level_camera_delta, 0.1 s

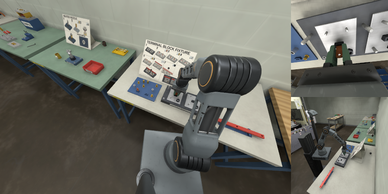R 237 590 435, 0 100 1, 90 0 -43, 17. Base. Camera 671, 0 83 56, 100 0 0

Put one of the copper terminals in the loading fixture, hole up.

R500505500500500500483
